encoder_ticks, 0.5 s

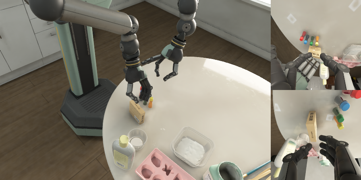R joints 108 21 -119 102 -67 -18 88, 626 -131 129, 48 -14 -86, 15 99 -7, 19, tips 0 -19 145, 23 17 146, 0 18 146, -23 18 146. L joints 99 22 -100 77 -63 23 -23, 621 12 175, 0 -43 -90, 99 10 -5, 22, tips 0 21 145, 23 -103 129, 0 -19 147, -23 -103 129. Torso joints 667. Camera 992 -564 793, -46 50 -73, 69 72 5
3276,2282,692,3209,1281,1838,3048,19,0,-19,145,23,17,146,0,18,146,-23,18,146,3172,2299,910,2929,1333,2308,1790,22,0,21,145,23,-103,129,0,-19,147,-23,-103,129,667

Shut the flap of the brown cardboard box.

3362,2465,724,3329,1310,1882,2999,39,0,-29,145,23,27,146,0,28,146,-23,28,146,3172,2299,909,2927,1333,2308,1790,22,0,21,145,23,-103,129,0,-18,147,-23,-103,129,667
